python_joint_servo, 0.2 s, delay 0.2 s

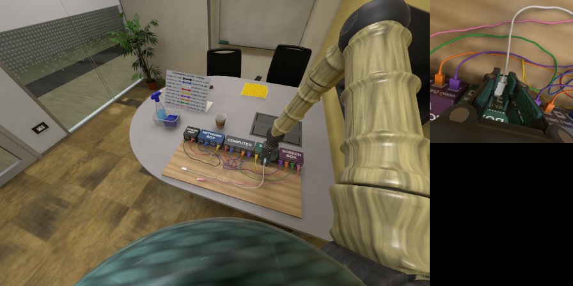R joints 119 24 -1 109 -56 -13 61, 630 -396 89, 0 -1 -100, 46 89 -1, 16. Torso joints 791. Camera 127 -13 887, 65 -10 -75, -15 -99 0
arm.servo_j([2.070, 0.415, -0.020, 1.897, -0.984, -0.228, 1.071])
arm.gripper.move(0.016)
torso.move(0.791)

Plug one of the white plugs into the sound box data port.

arm.servo_j([2.011, 0.418, 0.023, 1.827, -0.964, -0.240, 1.053])
arm.gripper.move(0.000)
